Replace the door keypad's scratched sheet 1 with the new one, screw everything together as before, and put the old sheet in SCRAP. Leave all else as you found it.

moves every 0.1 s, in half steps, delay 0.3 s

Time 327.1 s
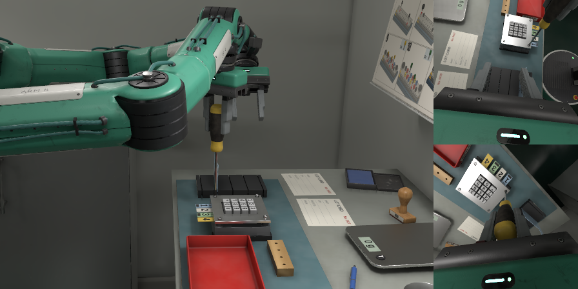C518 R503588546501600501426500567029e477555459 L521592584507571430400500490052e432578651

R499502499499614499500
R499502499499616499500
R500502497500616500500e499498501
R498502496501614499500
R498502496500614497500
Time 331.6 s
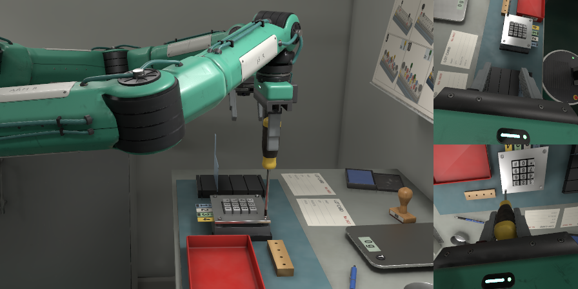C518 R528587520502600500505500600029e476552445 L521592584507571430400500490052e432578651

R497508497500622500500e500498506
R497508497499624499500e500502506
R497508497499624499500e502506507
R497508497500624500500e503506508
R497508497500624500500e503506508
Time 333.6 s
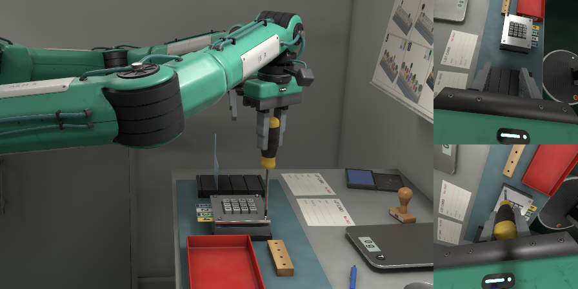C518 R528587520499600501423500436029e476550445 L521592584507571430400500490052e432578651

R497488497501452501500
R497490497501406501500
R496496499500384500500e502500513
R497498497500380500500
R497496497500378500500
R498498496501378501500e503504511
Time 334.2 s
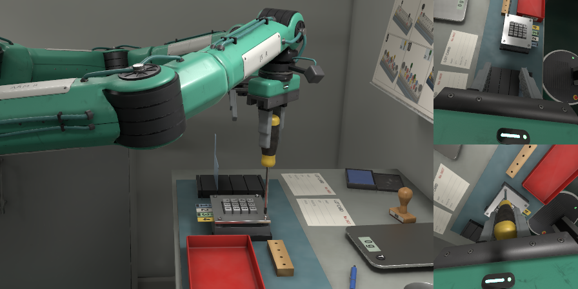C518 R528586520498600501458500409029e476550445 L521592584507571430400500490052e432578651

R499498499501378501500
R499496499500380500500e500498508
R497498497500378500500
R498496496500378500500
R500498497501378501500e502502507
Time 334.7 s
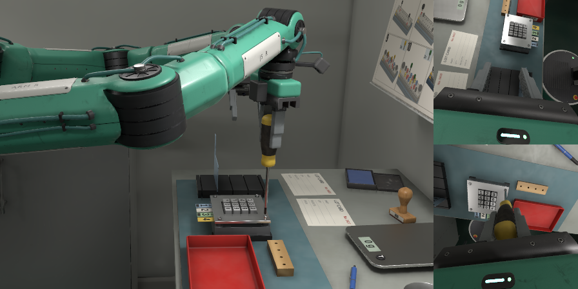C518 R528586520498600499552500415029e476551446 L521592584507571430400500490052e432578651

R499498499501378501500
R499498499500378500500
R497496497500378500500e500500500
R497498497500378500500
R499496499501378501500
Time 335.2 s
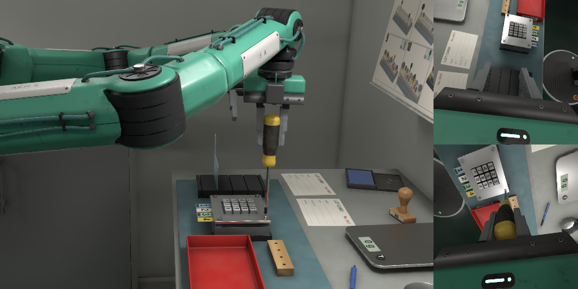C518 R528586520501600498598500519029e476551446 L521592584507571430400500490052e432578651

R499498499501378501500e500504500
R499498499501378501500
R497496497500378500500
R497498497500378500500e502502504
R499498499501378501500
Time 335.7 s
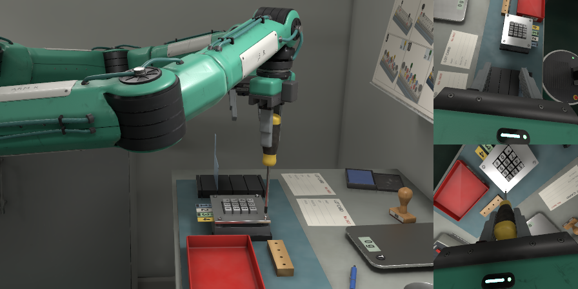C518 R528586520502600500527500596029e476551445 L521592585507571430400500490052e432578651

R499498499501386501500
R497506497501428501500
R497512497500472500500
R497510497
hold
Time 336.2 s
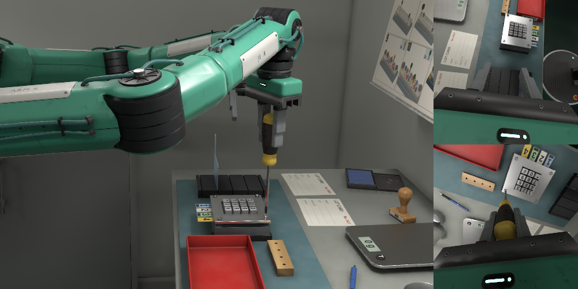C518 R528586520501600501436500576029e476552445 L521592585507571430400500490052e432578651

hold
hold
R499502499500550500500e500498506
R500502497500598500500
R500502497500620500500
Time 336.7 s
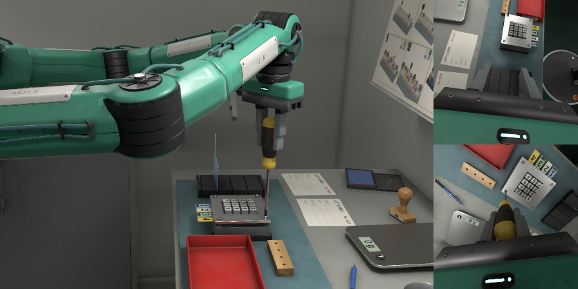C518 R528587520501600501427500568029e476553444 L521592585507571430400500490052e432578651

R497502497499624499500e500500506
R497502497499624499500
R497500497500624497500
R498500496499622499500e500498508
R500500497499622499500
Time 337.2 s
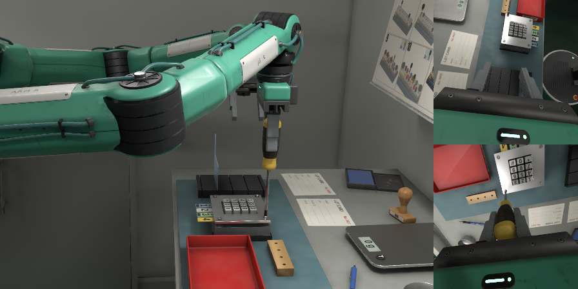C518 R528588520502600500517500599029e476553445 L521592585507571430400500490052e432578651

R499500499499622499500
R497500497499622499500e500498508
R497500497499622499500
R498500496499622499500
R497500497499622499500e500502506
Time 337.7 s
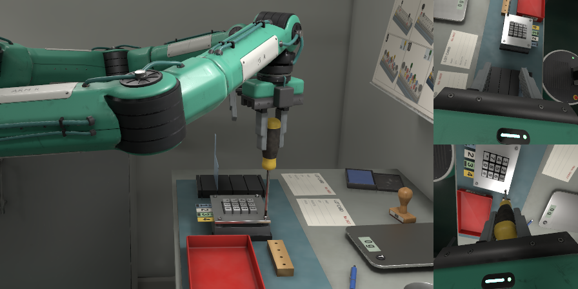C518 R528588520501600498592500539029e476552446 L521592585507571430400500490052e432578651

R497500497499622499500
R497500497499622499500e500498506
R499500499499622499500
R499500499500622500500
R497500497499622499500e500500503
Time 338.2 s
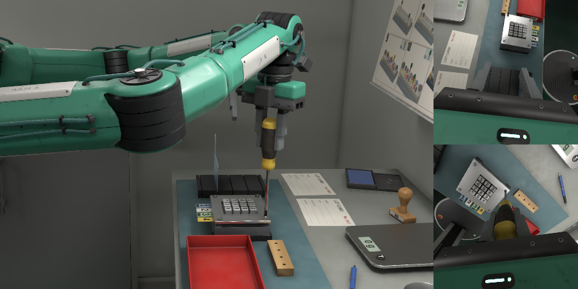C518 R528588520499600499569500428029e476552446 L521592584507571430400500490052e432578651

R497500497499622499500
R497500497500622500500e500500500
R499500499500622500500
R499498499500614500500e500496503
R499492499500572500500
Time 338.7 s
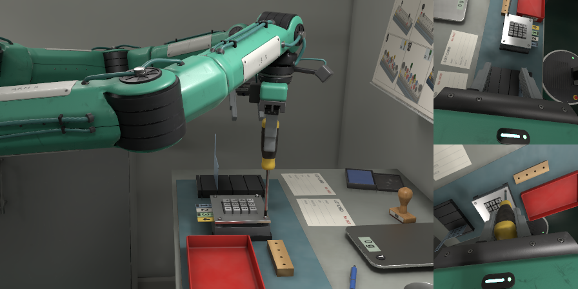C518 R528588520499600500477500403029e476552445 L521592584507571430400500490052e432578651

R496484499500520500500
R496482499500456500500
R497490497500406500500
R498496496500382500500e500502508
R497498497501380501500
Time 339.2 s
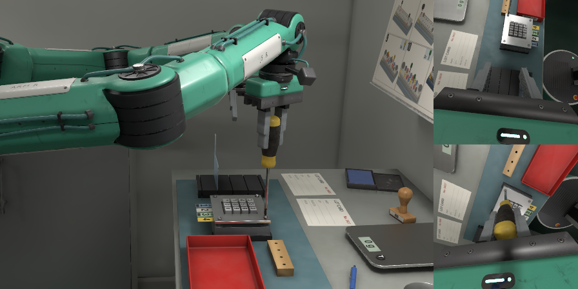C518 R528586520499600501432500427029e476550445 L521592584507571430400500490052e432578651

R499496499501378501500
R499498499500378500500e500504508
R497498497500378500500
R498498496500378500500e502502507
R498498496501378501500
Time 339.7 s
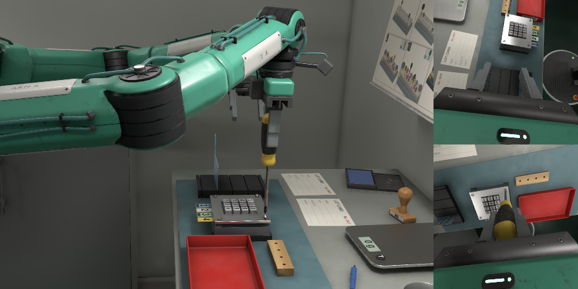C518 R528586520499600499533500405029e476551446 L521592584507571430400500490052e432578651

R498498496501378501500e500500503
R497498497500378500500
R499498499500378500500
R499498499500378500500e500500503
R499498499501380501500
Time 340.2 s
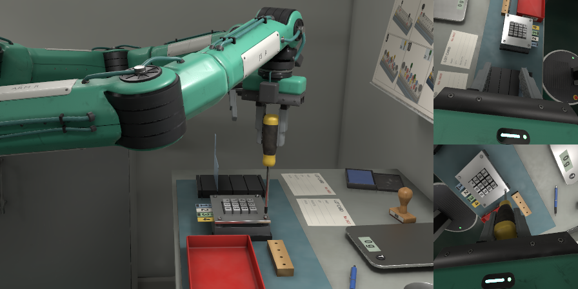C518 R528586520500600498599499486029e476551446 L521592584507571430400500490052e432578651

R497496497501380501500
R499498499500378500500e502502504
R499498499500378500500
R499498499501378501500
R497498497501378501500e501506501
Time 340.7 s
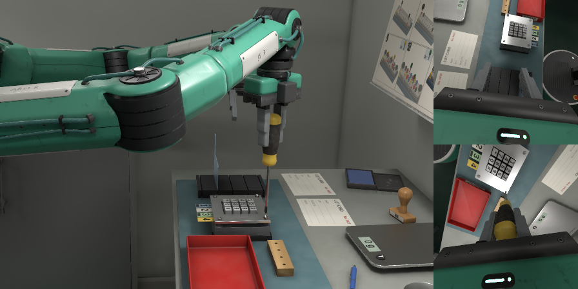C518 R528586520502600499557500582029e476551445 L521592584507571430400500490052e432578651

R497498497501378501500
R496496499500378500500
R497500500500386500500e499504501
R499506499501426501500
R498512496
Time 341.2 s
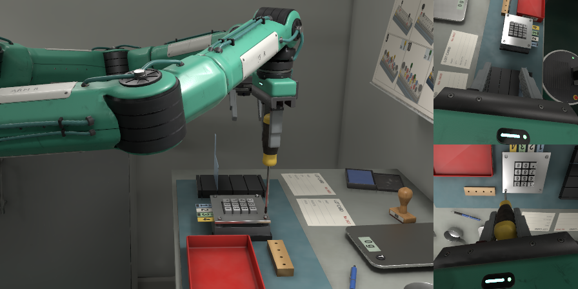C518 R528586520501600501452500588029e476552445 L521592584507571430400500490052e432578651

R497510497
R497504497501500499500
hold
R499500499
R499500499500508500500
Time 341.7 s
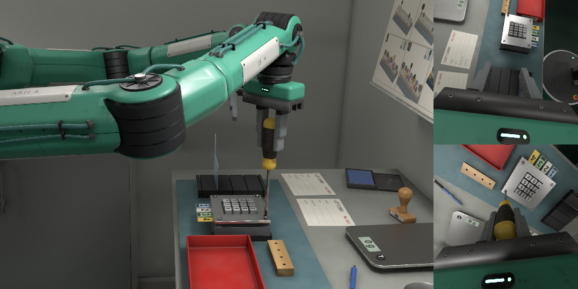C518 R528588520501600501427500568029e476553444 L521592584507571430400500490052e432578651

R499500499500550500500
R499502499500594500500e500498506
R499502499499616499500
R499502499499622499500
R498502496499622499500
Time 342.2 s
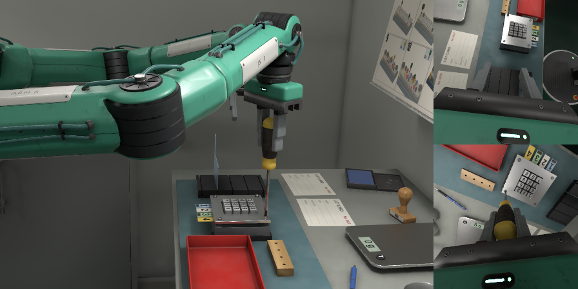C518 R528588520501600501453500588029e476553444 L521592584507571430400500490052e432578651

R498502496501622499500e502500504
R498502496500622497500
R497502497499624499500
R499502499499624499500e500502508
R499502499499622499500
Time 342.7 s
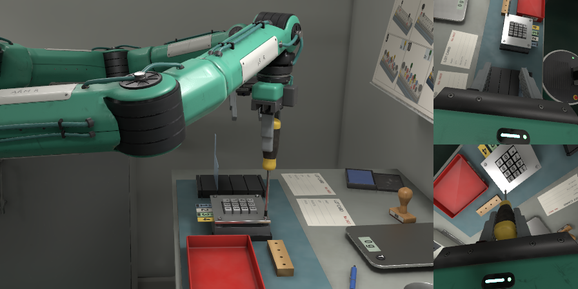C518 R528588520502600500548499588029e476553445 L521592584507571430400500490052e432578651

R498502496499622499500e502500510
R498502496500622500500
R498502496500622500500e500500506
R497502497499622499500
R499502499499624499500
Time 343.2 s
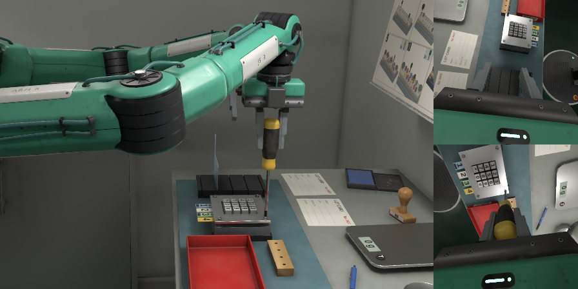C518 R528588520500600498600499497029e476553446 L521592585507571430400500490052e432578651

R499502499499624499500e500500506
R499502499500622500500
R497502497499622499500
R497502497499622499500e502500504
R497502497500624500500
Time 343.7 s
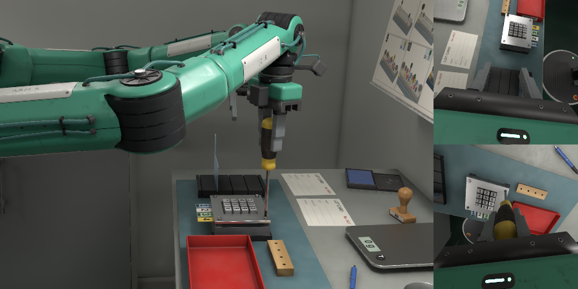C518 R528588520499600499542500409029e476552446 L521592585507571430400500490052e432578651

R497502497500624500500
R499500499500614500500e500498503
R499492499500572500500
R499484499500520500500
R496484499500456500500
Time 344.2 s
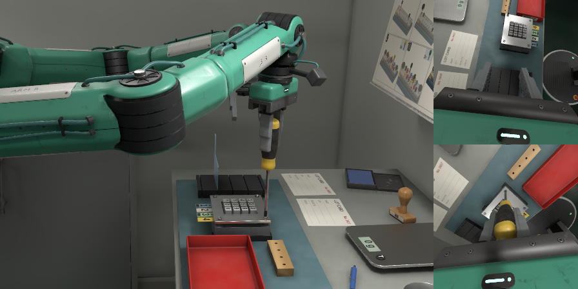C518 R528588520499600501431500428029e476552445 L521592584507571430400500490052e432578651

R496492499500406500500
R497498497500382500500
R498498496501380501500e500500506
R498498496501380501500
R498496496500378500500
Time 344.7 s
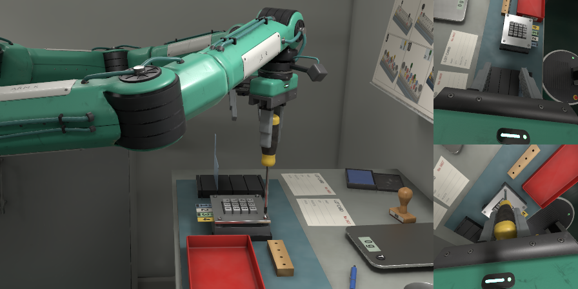C518 R528586520499600500468500405029e476551446 L521592585507571430400500490052e432578651

R497498497500378500500e502500510
R499498499501378501500
R499498499501378501500
R497498497500378500500e500502503
R497498497500378500500
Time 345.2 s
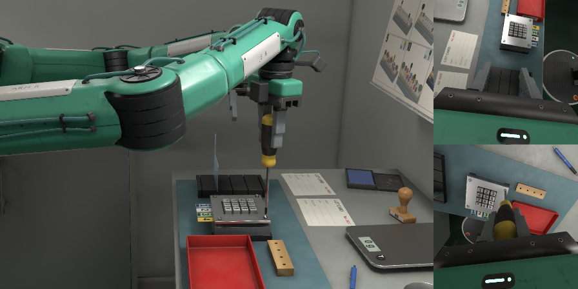C518 R528586520499600499570500428029e476551446 L521592585507571430400500490052e432578651

R497496497500378500500
R499498499501378501500e500502503
R500498497501378501500
R500496497500378500500
R497498497500378500500e500504500
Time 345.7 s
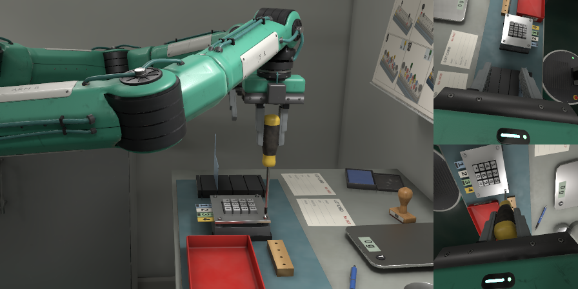C518 R528586520501600498595500530029e476552446 L521592584507571430400500490052e432578651

R499498499501378501500
R499498499501380501500
R497498500501378501500e500502503
R496496499500378500500
R497496497500378500500
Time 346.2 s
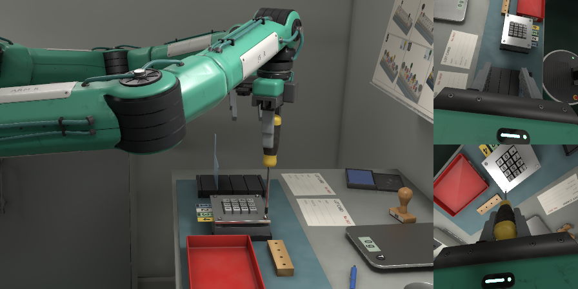C518 R528586520501600500516500599029e476553445 L521592584507571430400500490052e432578651

R497500497501386501500e502506504
R499508499501428501500
R499514499501472499500
R497510497
hold
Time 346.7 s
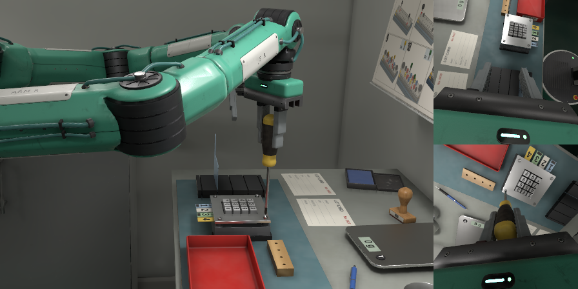C518 R528587520501600501428500570029e476553445 L521592584507571430400500490052e432578651

hold
hold
R499502499500548500500
R499502499500598500500e500500506
R500502497500622500500
R498502496501624499500
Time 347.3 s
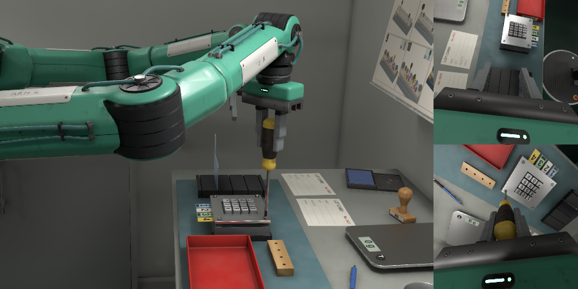C518 R528588520502600501429500570029e477554444 L521592585507571430400500490052e432578651

R497502497499624499500e499502504
R499502499499622499500
R499502499499622499500
R497502497499624499500e500498508
R497502497499624499500
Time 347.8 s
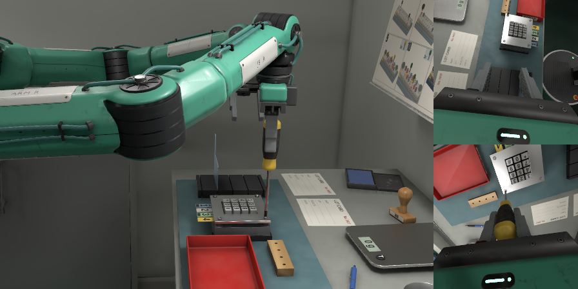C518 R528588520502600500528500596029e476553445 L521592584507571430400500490052e432578651

R497502497499624499500
R497502497499624499500e500500508
R498502496499624499500
R498502496500624500500
R499502499500624500500e500500506
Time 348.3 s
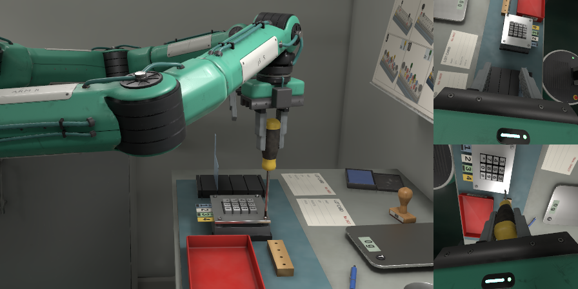C518 R528588520501600498595500530029e477553446 L521592584507571430400500490052e432578651

R499502499499624499500
R497502500499622499500
R499502499499624499500
R497502497500624500500e501506501
R497502497500624500500
